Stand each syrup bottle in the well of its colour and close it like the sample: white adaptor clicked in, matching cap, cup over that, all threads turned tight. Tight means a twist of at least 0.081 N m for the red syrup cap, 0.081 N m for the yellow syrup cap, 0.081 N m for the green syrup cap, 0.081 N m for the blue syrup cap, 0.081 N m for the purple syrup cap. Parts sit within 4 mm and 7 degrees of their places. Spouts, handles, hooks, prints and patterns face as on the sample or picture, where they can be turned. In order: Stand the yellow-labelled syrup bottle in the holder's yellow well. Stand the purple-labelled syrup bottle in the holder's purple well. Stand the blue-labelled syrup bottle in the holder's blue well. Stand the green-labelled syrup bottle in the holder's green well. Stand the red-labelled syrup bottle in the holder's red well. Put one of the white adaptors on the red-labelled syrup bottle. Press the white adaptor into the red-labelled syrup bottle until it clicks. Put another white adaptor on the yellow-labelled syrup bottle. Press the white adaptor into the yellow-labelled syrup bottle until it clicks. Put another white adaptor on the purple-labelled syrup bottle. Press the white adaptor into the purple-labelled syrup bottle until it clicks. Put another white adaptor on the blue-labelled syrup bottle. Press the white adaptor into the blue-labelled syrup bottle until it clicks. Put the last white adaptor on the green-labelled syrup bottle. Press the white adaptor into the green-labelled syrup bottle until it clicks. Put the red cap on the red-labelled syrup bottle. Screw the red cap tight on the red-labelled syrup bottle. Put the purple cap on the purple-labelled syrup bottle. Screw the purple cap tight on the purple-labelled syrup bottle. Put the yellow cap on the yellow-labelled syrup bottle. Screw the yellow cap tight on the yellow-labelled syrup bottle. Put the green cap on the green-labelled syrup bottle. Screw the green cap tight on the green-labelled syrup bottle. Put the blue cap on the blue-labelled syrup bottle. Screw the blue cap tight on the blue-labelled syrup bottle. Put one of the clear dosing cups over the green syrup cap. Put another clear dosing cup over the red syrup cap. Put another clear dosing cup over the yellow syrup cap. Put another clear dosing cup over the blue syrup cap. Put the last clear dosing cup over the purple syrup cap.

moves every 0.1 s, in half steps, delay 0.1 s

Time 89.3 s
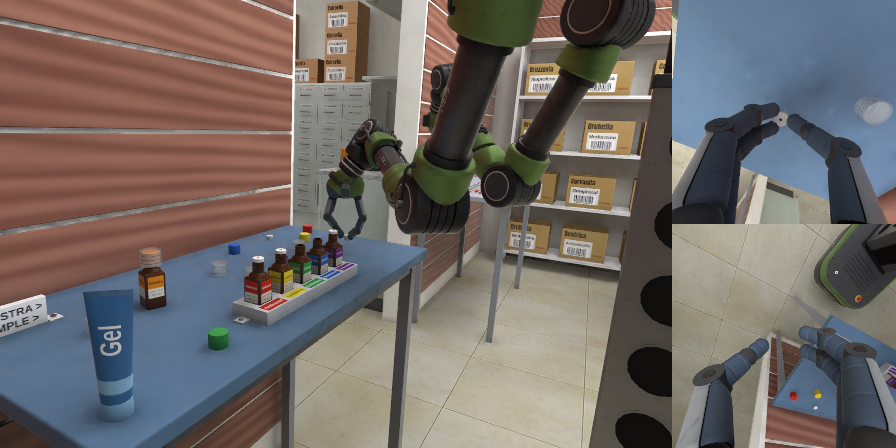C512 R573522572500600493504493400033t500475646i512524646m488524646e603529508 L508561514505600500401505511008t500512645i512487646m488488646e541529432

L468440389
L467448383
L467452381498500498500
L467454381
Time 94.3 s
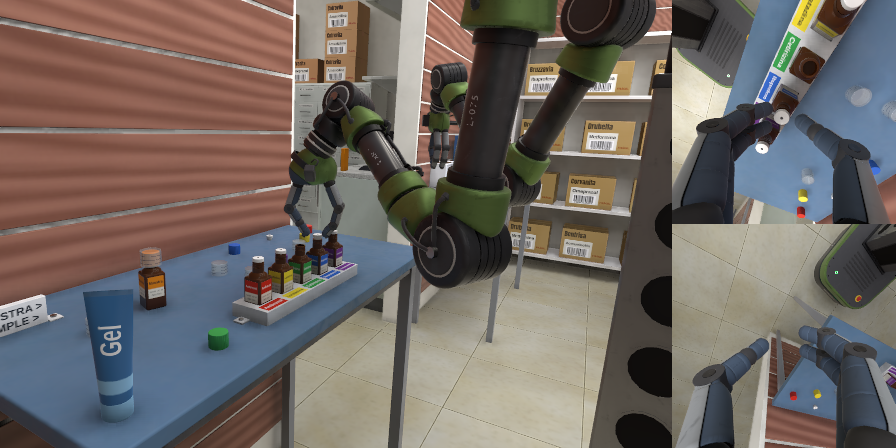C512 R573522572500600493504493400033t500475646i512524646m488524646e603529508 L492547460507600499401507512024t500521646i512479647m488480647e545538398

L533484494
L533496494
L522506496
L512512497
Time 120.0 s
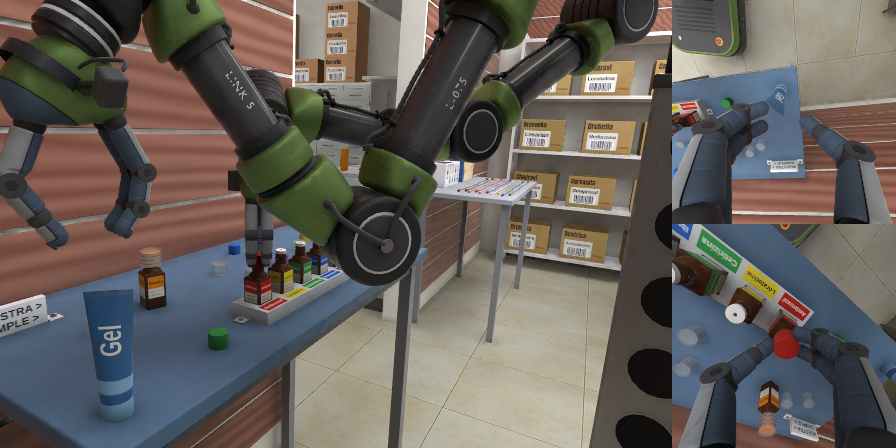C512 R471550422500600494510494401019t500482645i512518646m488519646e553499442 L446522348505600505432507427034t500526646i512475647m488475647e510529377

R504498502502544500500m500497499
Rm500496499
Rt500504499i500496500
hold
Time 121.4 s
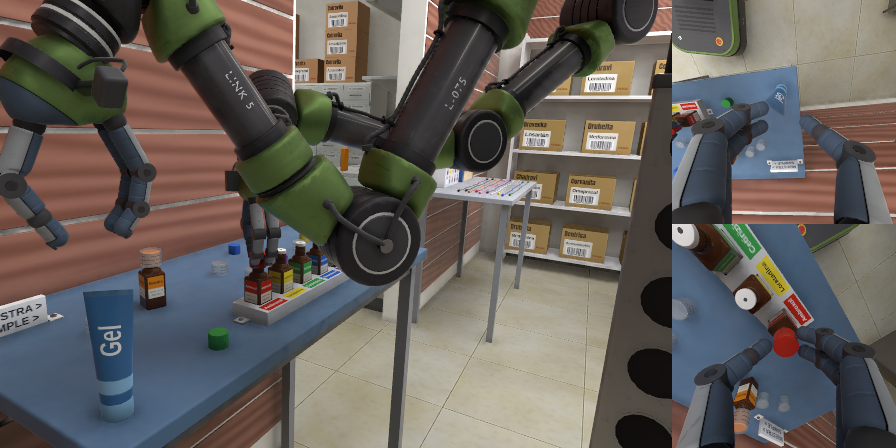C512 R470550422503600495553494415028t500478645i512522646m488523646e557504444 L446522348505600505432507427034t500526646i512475647m488475647e510529377

R500498498500376502500m500501500
R502498498500376502500
R502496498500382502500t500503500i500496500m500497500
R502496500500416502500t500504500i500495500
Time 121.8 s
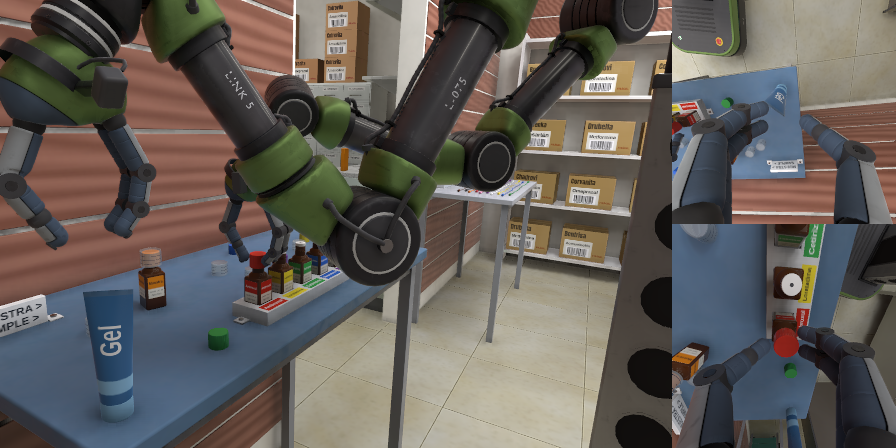C512 R470550422506600498596494474030t500476645i512523647m488523646e563512448 L446522348505600505432507427034t500526646i512475647m488475647e510529377

R502498502500454502500m500496500
R502498500t500501500i500499500m500499500
R502498500500504500500t500507498i500494498m500495499
R502498502500542500500t500515494i500487495m500488496
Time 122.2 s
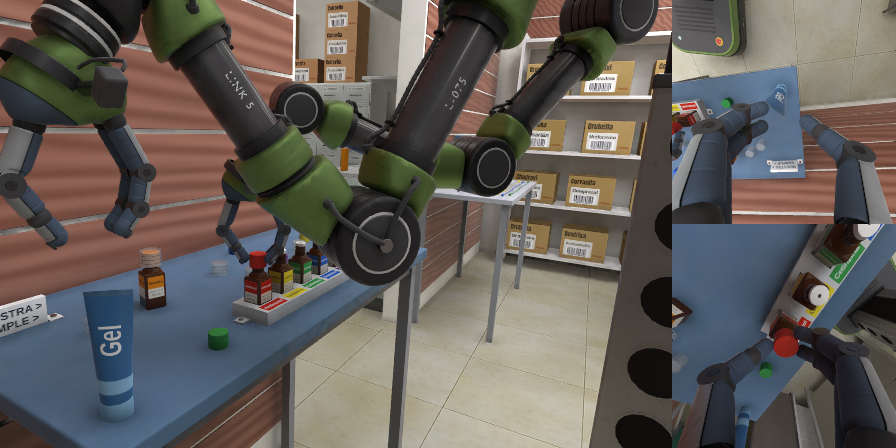C512 R470550422505600500599495511023t500480645i512519647m488520646e564514451 L446522348505600505432507427034t500526646i512475647m488475647e510529377

R504498502500582498500t500514495i500488496m500490497
R504498502500610500500m500490497
R504498502500620500500
R504498502502624500500t500513495i500489496m500489496
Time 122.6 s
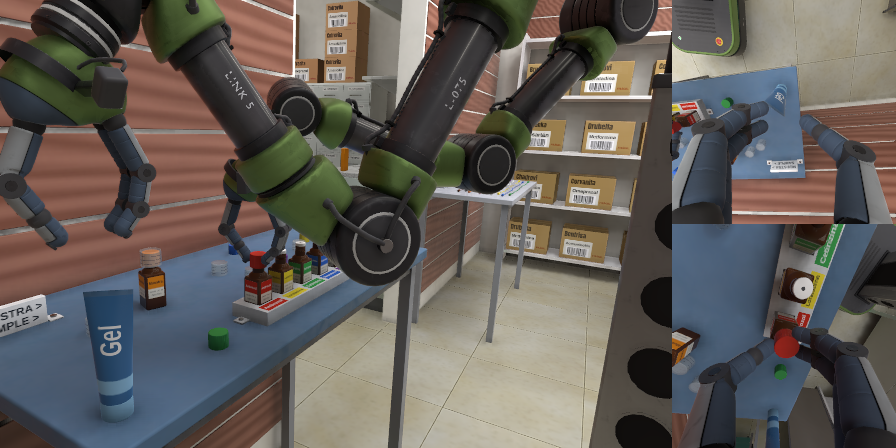C512 R470550422506600498596493474017t500483644i512517646m488518646e563512449 L446522348505600505432507427034t500526646i512475647m488475647e510529377

R504498502502624500500t500514495i500488496m500488496
R504498500502624500500t500515494i500486496m500487496
R504498502502624502500i500487495
R504498500500624500500t500514495i500488496m500488496
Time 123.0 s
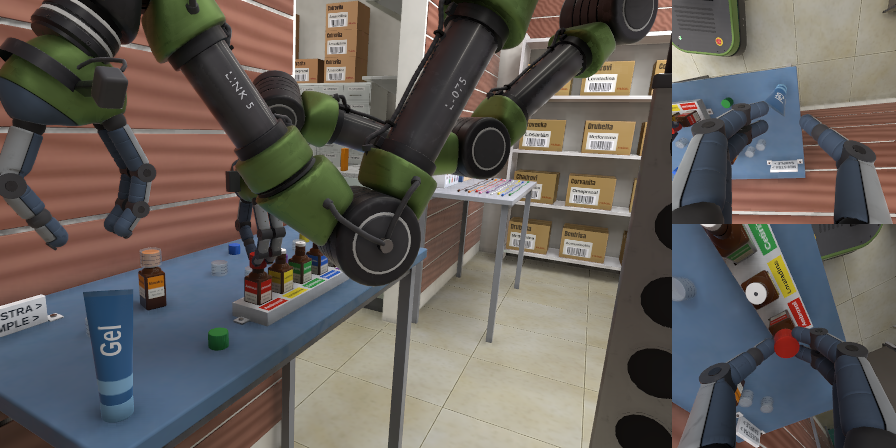C512 R471550422504600495554493416017t500483644i512517646m488518646e557505444 L446522348505600505432507427034t500526646i512475647m488475647e510529377

R504498502502618500500t500510496i500491497m500491497
R504496502502584500500t500503499i500497499m500497499
R504498502502546500500t500499500i500501500m500501500
Rt500498500i500502500m500502500
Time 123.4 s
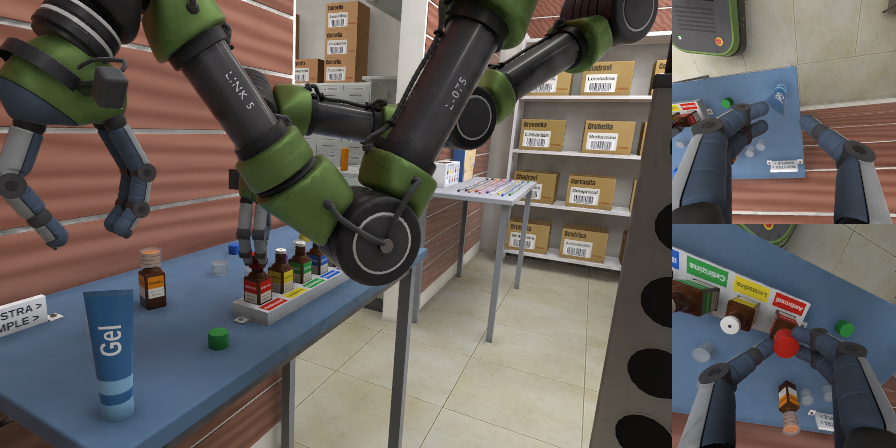C512 R471550422500600494494494400017t500483644i512516646m488518646e549493441 L446522348505600505432507427034t500526646i512475647m488475647e510529377

R504498500498498500500t500497500i500503500m500503500
R502498500498460500500i500503500m500503500
R500498500500420500500
R500498500500390500500m500501500
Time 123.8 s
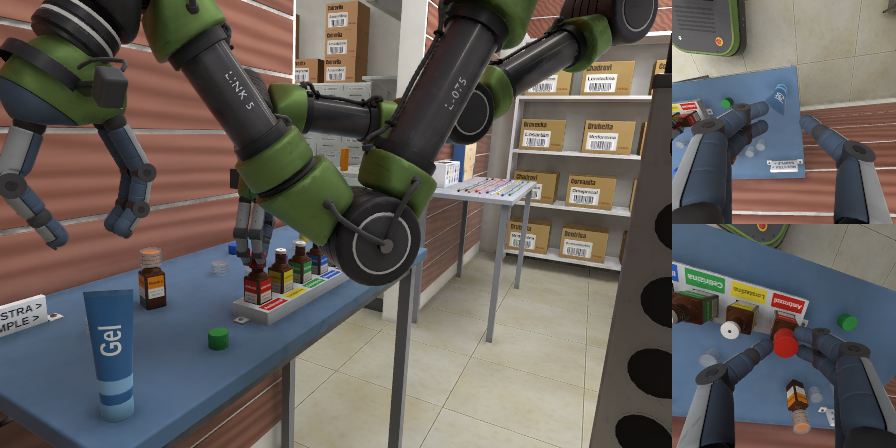C512 R471550422499600494488494401024t500479644i512519646m488521646e549493441 L446522348505600505432507427034t500526646i512475647m488475647e510529377

R500498500500378502500i500502500m500501500
R502498500500376502500t500498501i500502500m500501500
R502498500502376502500i500502500
R502498500502376502500t500497501m500501500
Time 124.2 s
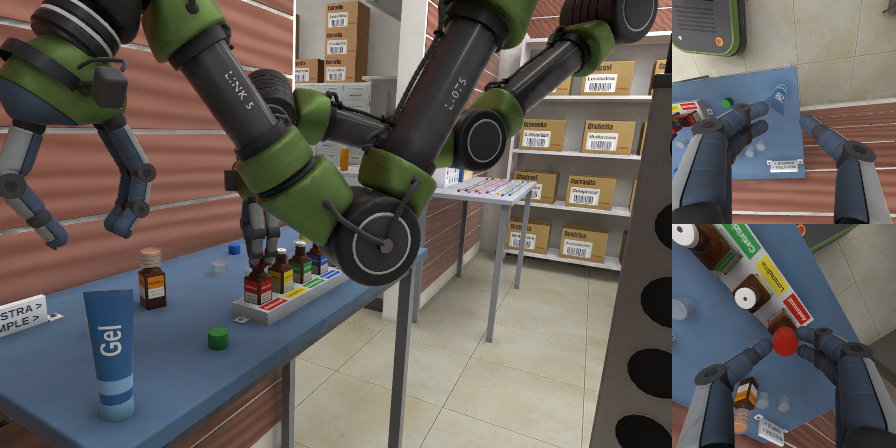C512 R470550422504600494553493415026t500479644i512522646m488522646e557504444 L446522348505600505432507427034t500526646i512475647m488475647e510529377

R502498500500376502500i500501500
R502498500500376502500
R502498498500382502500t500504500i500496500m500497500
R500498500500416502500m500496500
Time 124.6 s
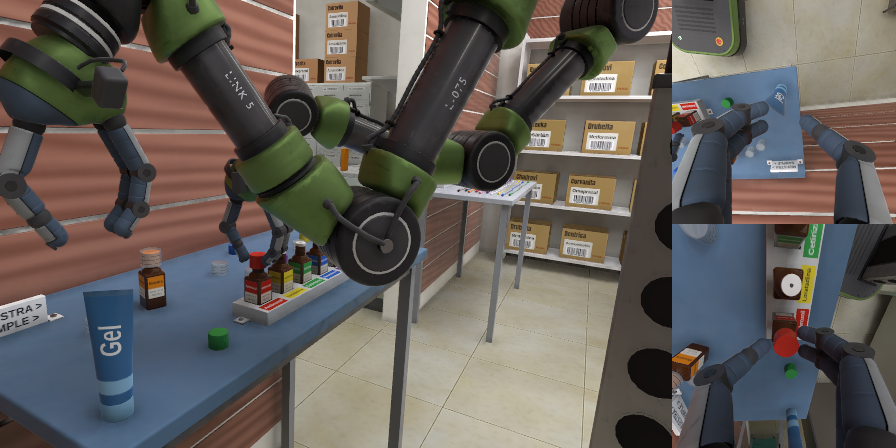C512 R470550422506600498596493473030t500476645i512523646m488523646e563512448 L446522348505600505432507427034t500526646i512475647m488475647e510529377

R502498500500454502500i500496500
R502498500t500503500m500498500
Rt500512496i500491498m500491498
Rt500520492i500485495m500485495
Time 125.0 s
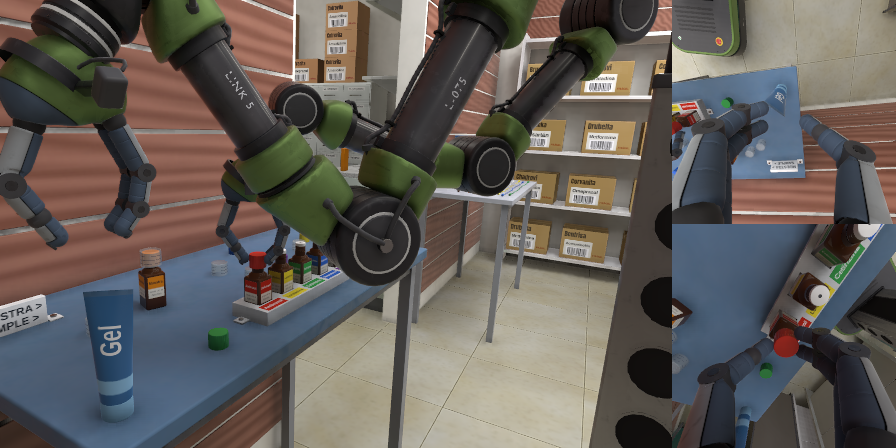C512 R470550422506600501599494511022t500480645i512519646m488520646e564514451 L446522348505600505432507427034t500526646i512475647m488475647e510529377

Rt500519491i500484494m500484494
Rt500516493i500486495m500486495
R502498500500502500500t500511496i500490497m500490497
R504498502500534500500t500509497i500491497m500491497
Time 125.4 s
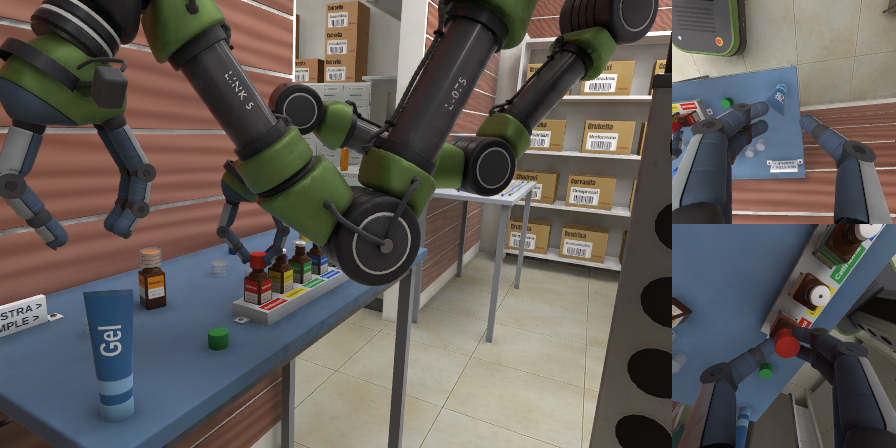C512 R470550422506600501599494511017t500484644i512517646m488518646e564514451 L446522348505600505432507427034t500526646i512475647m488475647e510529377

R504498502500574500500t500508497
R504498502500606500500t500508498i500492498
R504498500500620500500t500507498i500493498m500492498
R504498502500624500500i500494498m500493498
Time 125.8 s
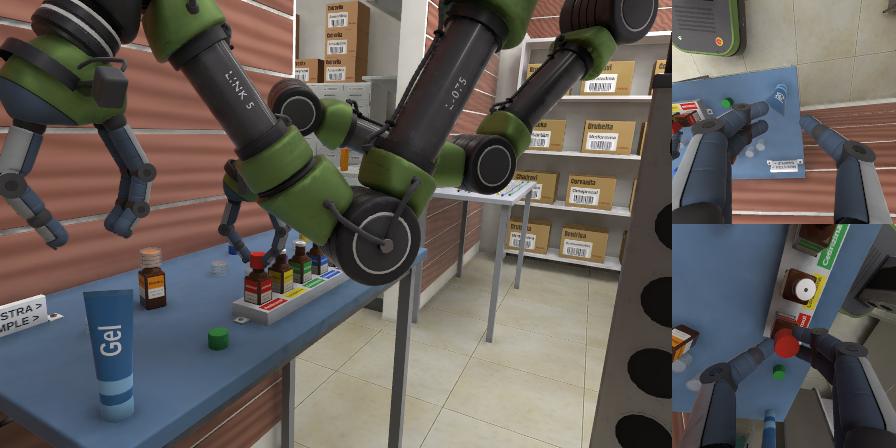C512 R470550422506600498597494477018t500483644i512517646m488518646e563512449 L446522348505600505432507427034t500526646i512475647m488475647e510529377

R504498502500624500500t500507498i500495498m500494498
R504498502502624500500t500506499i500496499m500495499
R504500502502624500500t500505499m500496499
R504498500502624500500t500504499i500497499
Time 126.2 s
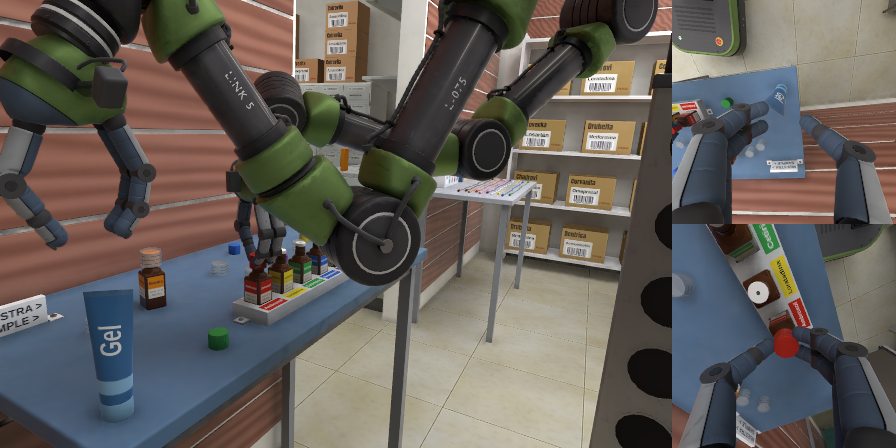C512 R471550422504600494557493418018t500482645i512517646m488518646e558505444 L446522348505600505432507427034t500526646i512475647m488475647e510529377

R504500500502622500500t500503499i500497499m500497499
R504498502502592500500t500501500i500499500m500499500
R504498502500554500500t500499500i500501500m500501500
Rt500498500i500502500m500502500
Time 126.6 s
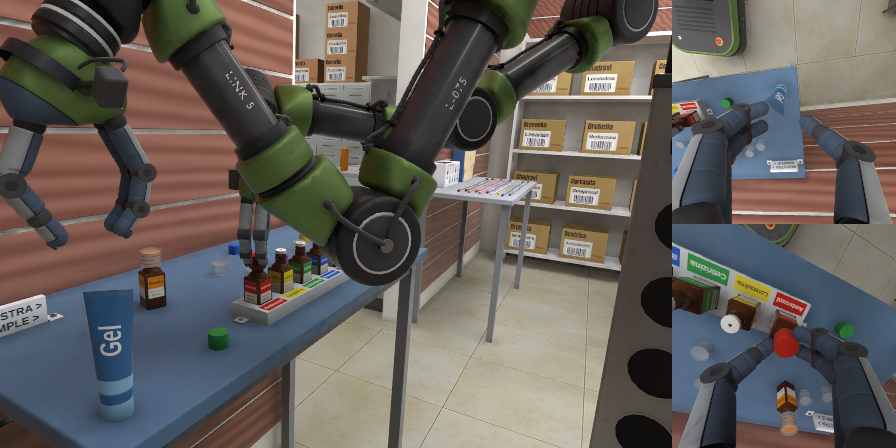C512 R471550422499600494490494401019t500482645i512518646m488518646e550493441 L446522348505600505432507427034t500526646i512475647m488475647e510529377

R504500500500502500500t500497500i500503500m500503500
R502500500500466500500t500496500i500504500m500504500
R500498500500426500500i500504500m500504500
R500498500500394500500m500502500
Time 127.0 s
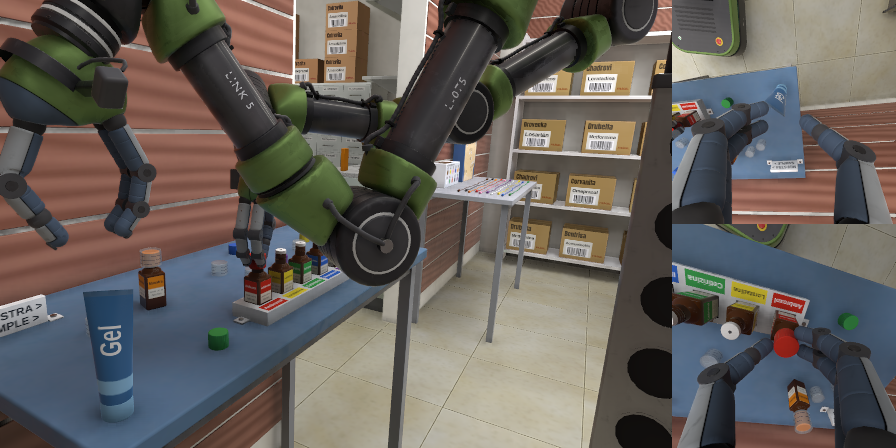C512 R471550422499600494486494401025t500479645i512520647m488521647e549492441 L446522348505600505432507427034t500526646i512475647m488475647e510529377

R500498500500380502500t500498500
R502498500500376502500
R502498500500376502500
R502498500500376502500
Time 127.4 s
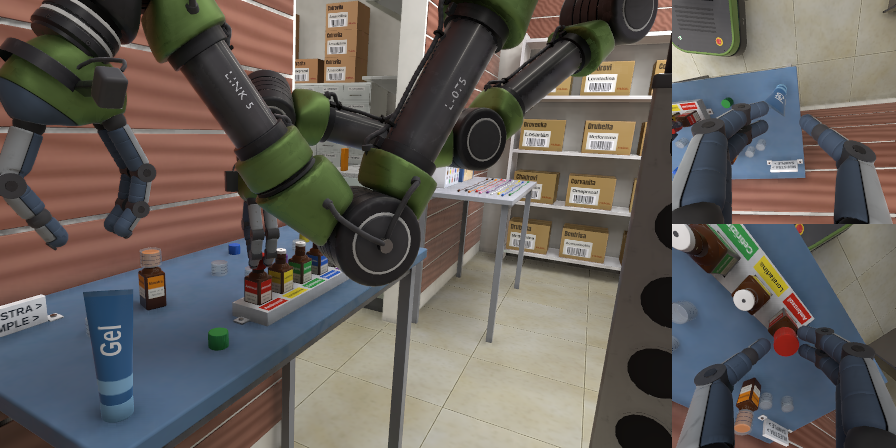C512 R470550422503600494550493414030t500476646i512523647m488523647e557504443 L446522348505600505432507427034t500526646i512475647m488475647e510529377

R502498500500376502500
R502498500500376502500
R502498498500378502500t500503500i500498500m500497500
R500498498500408502500t500505500i500495500m500495500
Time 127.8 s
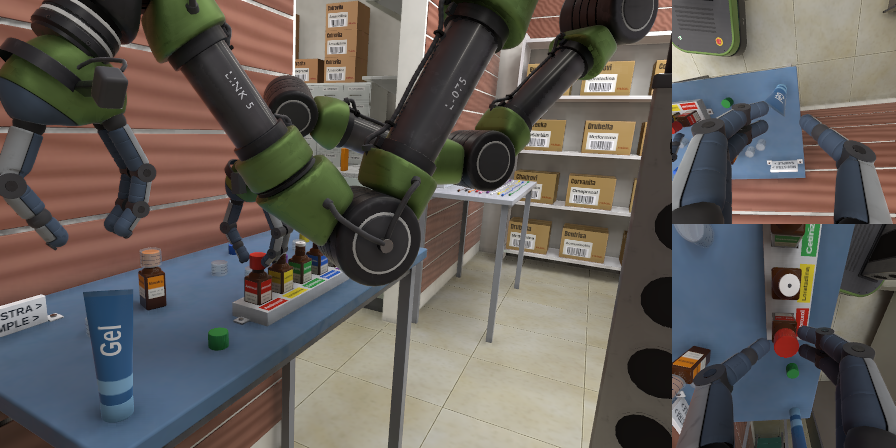C512 R470550422506600498595493470031t500476646i512523647m488523647e563512448 L446522348505600505432507427034t500526646i512475647m488475647e510529377

R500498500500448502500t500505500m500495500
R502498500500480502500t500502500i500498500m500499500
R504498502500498500500t500507498i500495499m500495499
R504498502500532500500t500514494i500490496m500489496
